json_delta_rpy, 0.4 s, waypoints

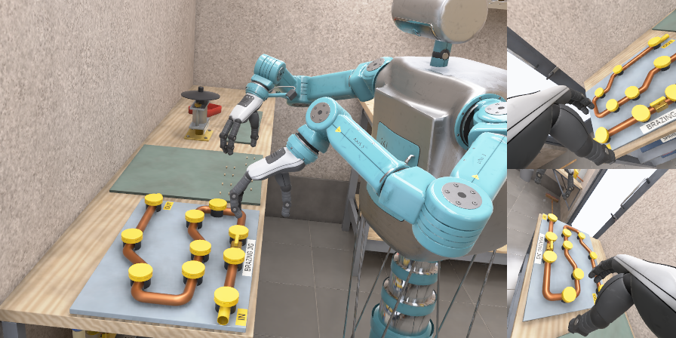R 460 -217 204, 0 -1 -100, 84 55 0, 80, tips 15 -1 124, 24 94 125, 7 94 126. L 496 157 203, 0 0 -100, -99 11 0, 80, tips 16 1 125, 24 -94 126, 6 -94 126. Base. Camera 744 986 634, -24 -90 -37, -97 23 8

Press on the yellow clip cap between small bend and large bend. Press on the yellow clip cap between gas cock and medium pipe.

{"right": {"position": {"x": -37.7, "y": -32.1, "z": 0.9}, "rotation": {"roll": 0.3, "pitch": 0.3, "yaw": -21.3}, "thumb": {"thumb_x": 0.1, "thumb_y": 0.3, "thumb_z": 0.0}, "index": {"index_x": 0.0, "index_y": 0.2, "index_z": 0.0}, "middle": {"middle_x": 0.0, "middle_y": 0.2, "middle_z": 0.0}}, "left": {"position": {"x": -65.9, "y": 83.2, "z": 2.1}, "rotation": {"roll": 0.0, "pitch": 0.5, "yaw": -4.3}, "thumb": {"thumb_x": -0.2, "thumb_y": -0.1, "thumb_z": 0.0}, "index": {"index_x": 0.0, "index_y": -0.2, "index_z": 0.0}, "middle": {"middle_x": -0.1, "middle_y": -0.2, "middle_z": 0.0}}, "base": {"forward": 0.0, "left": -0.1, "turn_left": 0.0}}
